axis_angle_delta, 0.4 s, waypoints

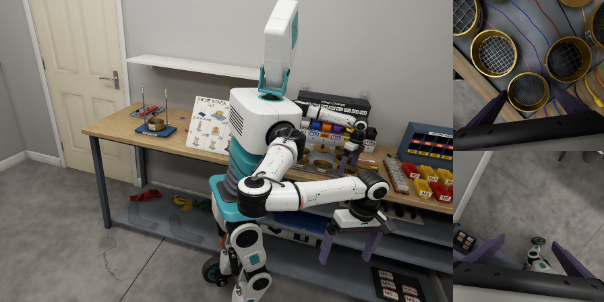R 130 -521 113, 0 0 -100, -99 13 0, 128. L 589 46 25, 0 0 -100, 90 43 0, 117. Base. Camera -408 -981 750, 27 84 -46, 96 -27 7

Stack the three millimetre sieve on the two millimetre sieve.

right position: 0.0 0.0 0.0
left position: 0.0 0.0 0.0; rotation: 0.01 0.02 1.00 0.5; gripper: 9.4
base: 0.0 0.0 0.0
